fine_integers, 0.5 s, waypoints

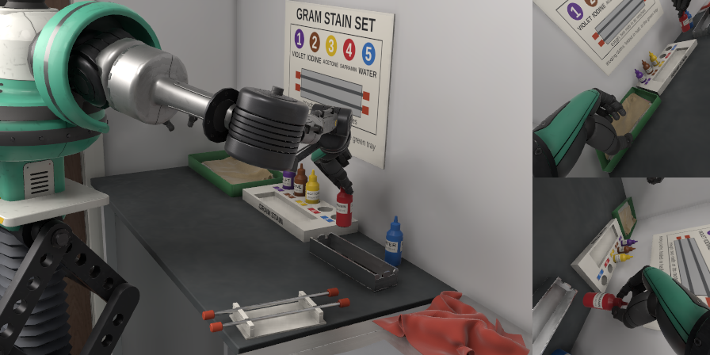R 497 -320 982, 53 -21 -82, 37 93 1, 6, tips 15 31 124, 16 60 125, 7 45 63, -10 42 56, -22 42 51. L 517 211 1016, 16 -18 -97, -67 70 -24, 34, tips 15 -23 124, 21 -72 125, 4 -72 125, -13 -72 122, -27 -74 109. Base. Camera -574 -1107 1422, 70 65 -31, 69 -73 1
49713,-31979,98195,4889,24960,-1405,618,1470,3139,12424,1555,5977,12542,675,4538,6287,-994,4208,5602,-2186,4152,5067,51727,21127,101580,-11377,28148,-3472,3382,1533,-2277,12400,2103,-7155,12526,383,-7164,12503,-1278,-7215,12193,-2747,-7393,10920,0,0,0

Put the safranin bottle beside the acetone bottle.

53895,-22633,98354,4807,24909,-1409,0,1612,4592,12009,1766,4663,12100,672,4540,6280,-947,4084,5709,-2115,4055,5135,51745,21164,101589,-11541,28028,-3606,3404,1544,-2253,12402,2100,-7160,12524,386,-7170,12499,-1276,-7221,12189,-2742,-7429,10919,4,-18,2
